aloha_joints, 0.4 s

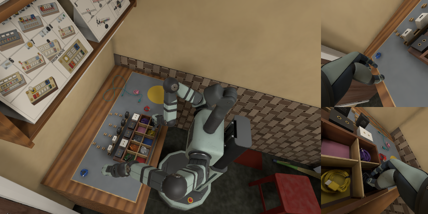R joints 130 -7 48 136 68 1 88, 366 -143 38, 2 1 -100, 64 -76 1, 4, tips 14 29 105, 13 54 105, 6 38 53, -8 36 47. L joints 155 34 9 114 22 -2 -29, 523 294 151, 0 0 -100, -100 3 0, 15, tips 12 -20 105, 13 -58 105, 5 -36 62, -8 -34 55. Torso joints 638. Base. Camera 292 559 1224, 4 -59 -81, -97 -21 10
[2.706, 0.589, 0.162, 1.982, 0.391, -0.036, -0.498, 0.19, 0.012, -0.020, 0.105, 0.013, -0.058, 0.105, 0.005, -0.036, 0.062, -0.008, -0.034, 0.055, 2.261, -0.122, 0.829, 2.378, 1.193, 0.024, 1.539, 0.05, 0.014, 0.029, 0.105, 0.013, 0.054, 0.105, 0.006, 0.038, 0.053, -0.008, 0.036, 0.047, 0.638, 0.000, 0.000, 0.000]

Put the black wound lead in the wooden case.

[2.313, 0.531, 0.234, 1.465, 0.176, -0.257, -0.704, 0.20, 0.013, -0.019, 0.105, 0.013, -0.059, 0.105, 0.005, -0.037, 0.062, -0.008, -0.034, 0.055, 2.262, -0.122, 0.830, 2.379, 1.193, 0.024, 1.540, 0.08, 0.013, 0.028, 0.105, 0.013, 0.056, 0.105, 0.006, 0.038, 0.053, -0.008, 0.035, 0.047, 0.638, 0.000, 0.000, 0.000]
